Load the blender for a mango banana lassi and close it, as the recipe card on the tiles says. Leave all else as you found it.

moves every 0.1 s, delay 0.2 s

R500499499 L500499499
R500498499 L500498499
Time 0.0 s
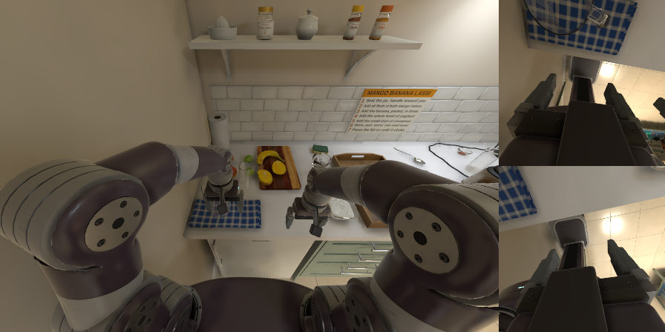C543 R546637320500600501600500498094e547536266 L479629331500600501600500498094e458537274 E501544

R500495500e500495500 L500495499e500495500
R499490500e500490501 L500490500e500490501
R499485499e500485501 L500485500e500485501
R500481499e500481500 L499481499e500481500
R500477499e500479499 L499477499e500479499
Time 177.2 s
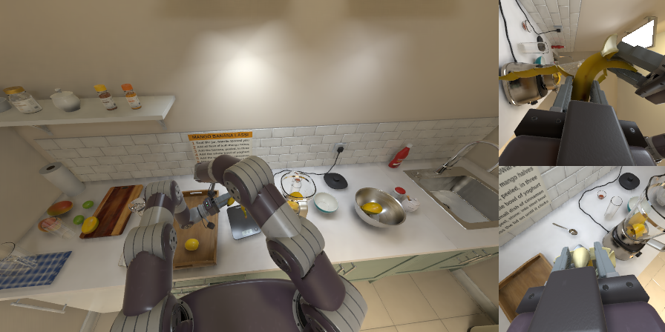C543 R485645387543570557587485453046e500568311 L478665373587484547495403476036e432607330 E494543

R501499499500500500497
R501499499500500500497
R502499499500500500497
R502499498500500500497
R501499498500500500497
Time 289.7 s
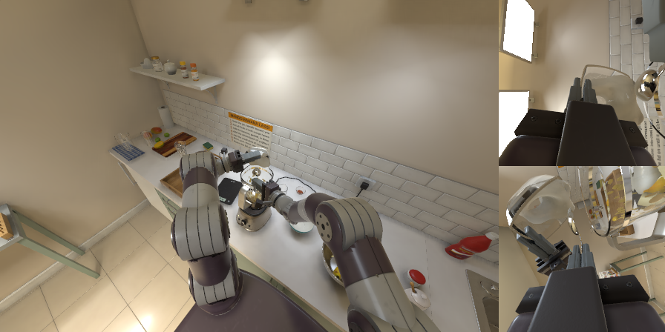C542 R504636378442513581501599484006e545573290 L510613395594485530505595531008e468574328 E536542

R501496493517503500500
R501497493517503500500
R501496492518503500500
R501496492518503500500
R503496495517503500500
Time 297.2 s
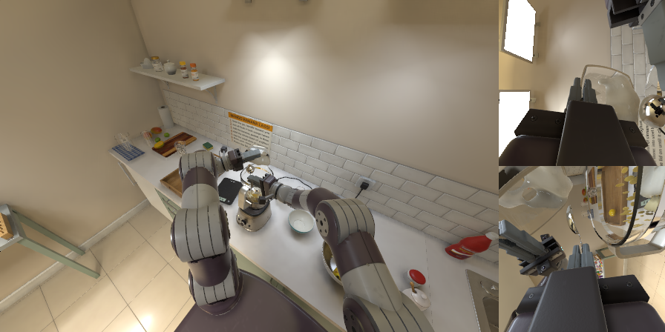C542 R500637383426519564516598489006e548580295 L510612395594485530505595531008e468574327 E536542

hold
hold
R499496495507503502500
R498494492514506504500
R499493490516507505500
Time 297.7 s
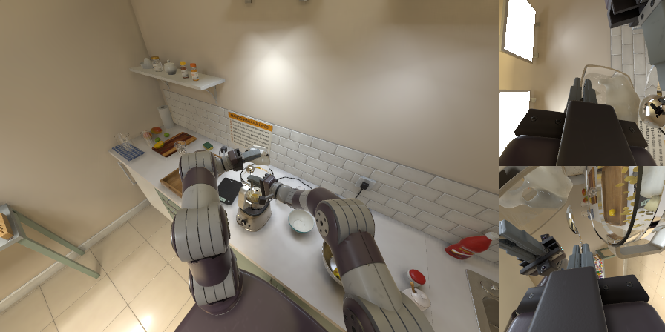C542 R500637383426519564516598489006e548580295 L510612395594485530505595531008e468574327 E536542

R499493489516507505500
R499493490516508505500
R499494490516508505500
R499494489516507504500
R500492492515506504500
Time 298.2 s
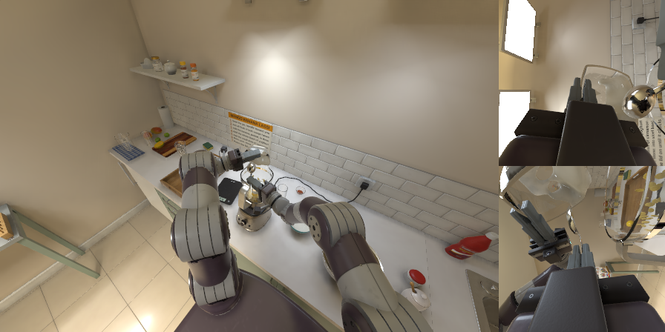C542 R499634379434494575509598515006e544583294 L510612395594485530505595531008e468574327 E536542

R506486508514501501500
R512481525512495497500
R514481532510492495500
R513484528509492495500
R508490516501497498500
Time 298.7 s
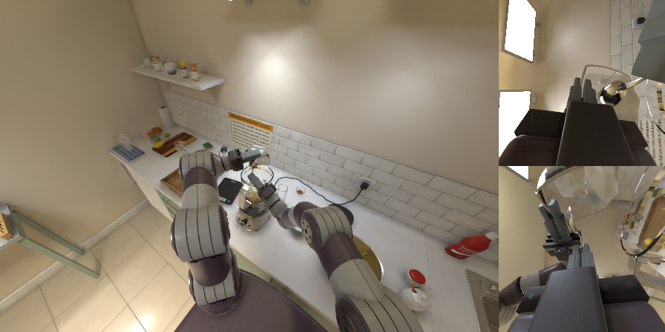C542 R502627384436471572507590542006e547593299 L510612395594485531505595531008e468574328 E536542

R502496504492502501500
R498497498489505503500
R498498499488505503500
R498500501489505503500
R498502503491504503500
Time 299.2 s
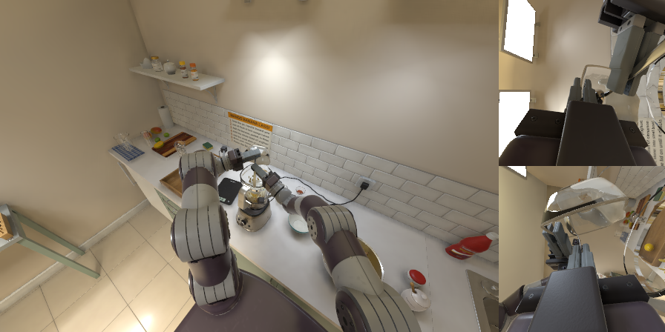C542 R504625390435475572507592538006e547592298 L510611395594485530505595532008e468573327 E536542

R498502504491504504500
R499502503491504504500
R499503502488503503500
R499503502486501502500
R498501500485500502500
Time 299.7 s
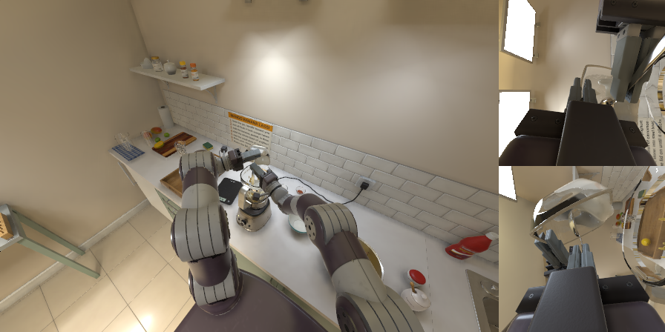C542 R503627393443487581502598517006e544586296 L510612395594485530505595531008e468574327 E536542

R497501498485500502500
R497501495485500502500
R498503493486499502500
R498502490487497500500
R498503488489494498500
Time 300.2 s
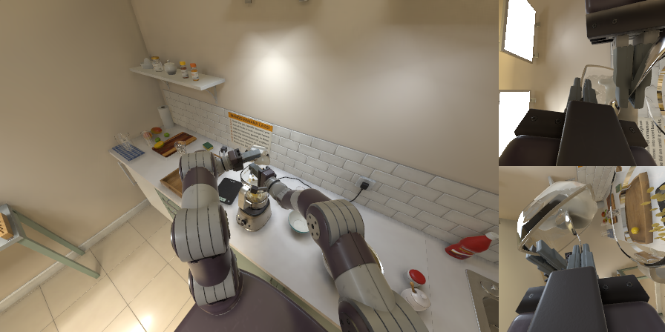C542 R501628393443506582498600492006e544580294 L510612395594485530505595531007e468574327 E536542

R500506485492492496500
R502511483495492496500
R500515482503494497500
R497517481511497499500
R499509484515502500500
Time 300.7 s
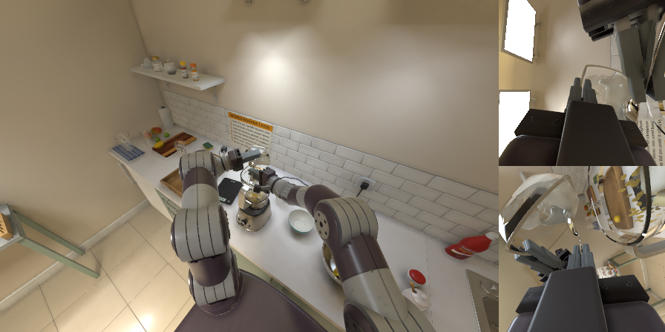C542 R501632387436523574504596474006e546575292 L510612395594485530505595531007e468574327 E536542

R502499488517505501500
R503494489517505501500
R505494489517505501500
R505494489518506501500e494512506 Le500502501
R504494488518506501500
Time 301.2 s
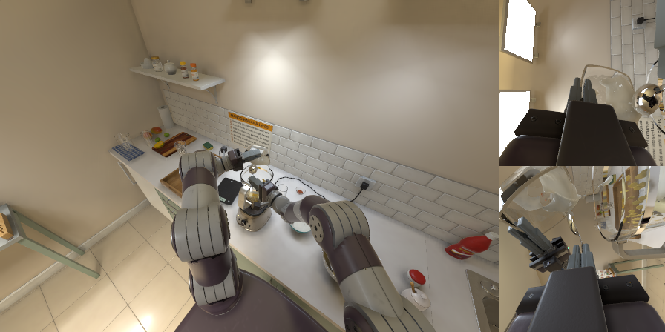C542 R501636380439503579505600500006e544580292 L510612395594485530505595531007e468574327 E536542

R504493488518506502500
R504492491518505501500
R507487508515503500500
R509480526512501499500
R509478531508500499500
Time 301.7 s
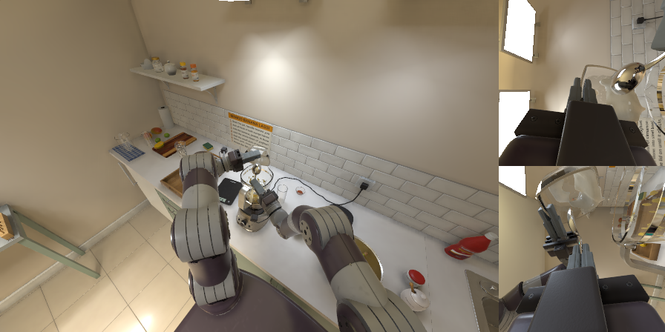C542 R504633375447476582505595531006e541588295 L510613395594485530505595531007e468575327 E536542

R508480526
R506490516494500501500
R503500507487500503500
R501503504484500504500
R501504504483500504500
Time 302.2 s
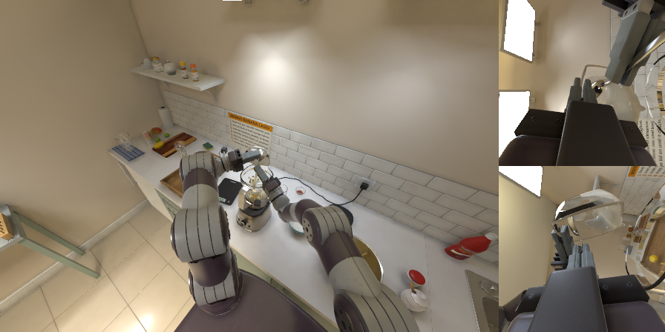C542 R507625389448470580505593537006e545590297 L510613395594485531505595532007e468575327 E536542

R502504505482500504500
R502504504483500503500
R503503501484500503500
R504501497485499503500
R501501494486499503500
